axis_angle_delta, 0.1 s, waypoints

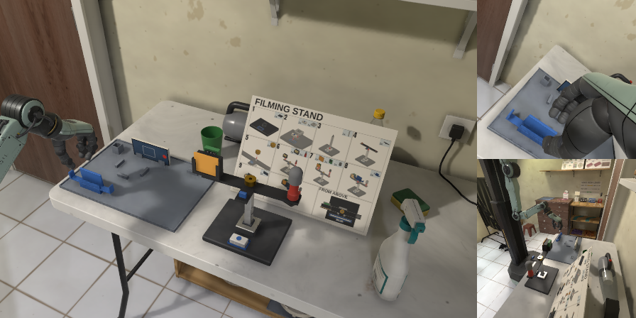R 476 66 138, 0 0 -100, 100 9 0, 33, tips 20 30 148, 31 82 150, 8 82 150, -13 48 79. Camera -86 -783 862, 68 39 -62, 51 -86 2

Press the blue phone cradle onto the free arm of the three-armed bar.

position: 2.7 0.3 -4.4; rotation: 0.42 -0.89 -0.15 0.1; gripper: 2.4; thumb: -0.1 0.4 0.0; index: 0.0 -0.4 0.0; middle: 0.0 -0.5 0.0; ring: 0.0 0.0 -0.1
